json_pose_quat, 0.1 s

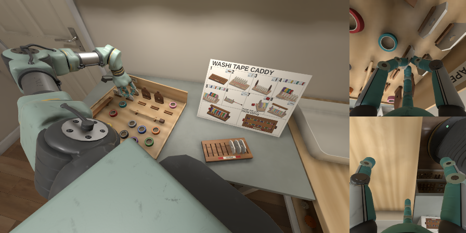R 303 -469 151, 0 0 -100, 0 100 0, 142, tips 0 -82 147, 71 41 147, -71 41 147. L 340 651 56, 7 2 -100, 22 98 3, 10, tips 0 15 147, 6 -4 144, -14 -8 146. Base. Head 42 52. Camera 80 51 594, 46 41 -78, 66 -75 0
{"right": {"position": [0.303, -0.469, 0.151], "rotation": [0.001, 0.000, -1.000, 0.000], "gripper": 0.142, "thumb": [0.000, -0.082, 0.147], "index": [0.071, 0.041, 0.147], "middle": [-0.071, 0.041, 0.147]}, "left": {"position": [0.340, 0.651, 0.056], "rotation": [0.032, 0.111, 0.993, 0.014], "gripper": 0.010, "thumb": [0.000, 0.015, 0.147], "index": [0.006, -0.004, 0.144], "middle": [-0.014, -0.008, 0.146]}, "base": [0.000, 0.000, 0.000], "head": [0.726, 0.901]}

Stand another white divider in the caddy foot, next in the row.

{"right": {"position": [0.303, -0.468, 0.151]}, "left": {"position": [0.342, 0.640, 0.078], "rotation": [0.034, 0.119, 0.992, 0.016], "gripper": 0.000, "thumb": [0.000, 0.012, 0.146], "index": [-0.003, 0.001, 0.138], "middle": [-0.008, -0.010, 0.145]}, "head": [0.724, 0.900]}
